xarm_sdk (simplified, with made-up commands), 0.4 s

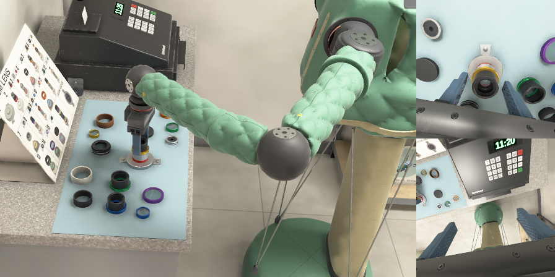R 637 -88 471, 0 0 -100, 0 -100 0, 110. L 661 382 67, 0 0 -100, 18 98 0, 64. Camera 501 1866 1214, -2 -80 -60, -100 -4 8
right.set_servo_cartesian([637.0, -87.9, 470.9, 179.9, 0.1, 0.0])
right.set_gripper_position(850)
left.set_servo_cartesian([660.8, 382.2, 66.9, 179.9, 0.2, 169.6])
left.set_gripper_position(495)

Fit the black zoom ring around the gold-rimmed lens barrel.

right.set_servo_cartesian([637.3, -88.2, 470.8, 180.0, 0.0, 0.0])
left.set_servo_cartesian([666.2, 389.5, 112.9, 180.0, 0.0, 173.9])
